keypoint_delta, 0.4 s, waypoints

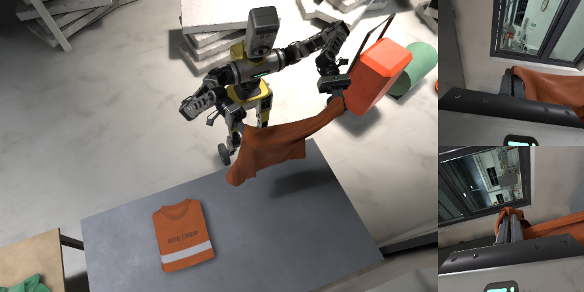R 73 893 487, 53 10 -84, -6 99 8, 4. L 424 894 618, 15 10 -98, -99 0 -15, 3. Base. Camera 2430, -3 89 45, 100 4 0

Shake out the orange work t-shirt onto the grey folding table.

R492494501504548510500538515 L506495506495542508486542506
